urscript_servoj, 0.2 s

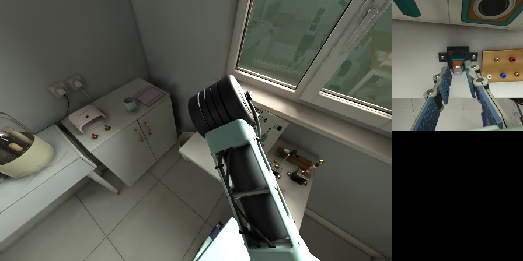R joints -75 57 -43 102 56 45 158, 394 337 104, 0 1 -100, 39 -92 -1, 27. Torso joints 389. Base. Camera -28 190 799, 43 45 -78, 72 -69 0
servoj([-1.3033, 0.9923, -0.7558, 1.7875, 0.9737, 0.7772, 2.7606])
rq_move(205)
set_torso([0.389])
set_base([0.000, 0.000, 0.0000])

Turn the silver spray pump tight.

servoj([-1.3021, 0.9903, -0.7572, 1.7880, 0.9722, 0.7786, 2.7594])
rq_move(199)
